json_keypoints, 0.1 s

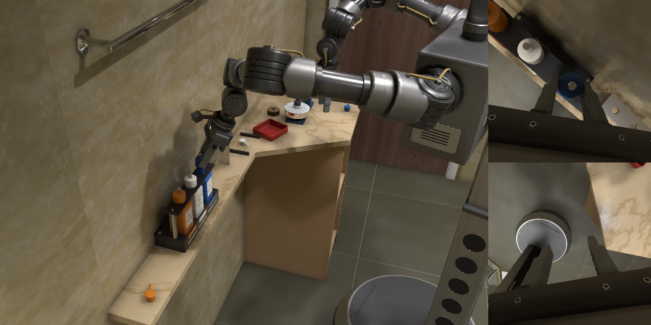R 467 -29 1012, 0 0 -100, 69 -72 0, 52. L 607 449 980, 32 35 -88, 74 -68 0, 33. Base. Camera -192 1318 1743, 50 -67 -55, -80 -60 0
{"right": {"points": [466.7, -29.2, 1132.3, 441.8, -3.0, 1012.3, 491.4, -55.3, 1012.2]}, "left": {"points": [569.0, 406.9, 1086.1, 626.7, 430.8, 980.3, 587.7, 466.5, 980.3]}, "base": [0.0, 0.0, 0.000]}

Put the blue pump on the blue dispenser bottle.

{"right": {"points": [466.8, -29.1, 1132.1, 441.9, -2.8, 1012.2, 491.5, -55.1, 1012.0]}, "left": {"points": [569.7, 407.4, 1085.6, 623.6, 434.0, 979.5, 591.3, 463.6, 979.6]}}
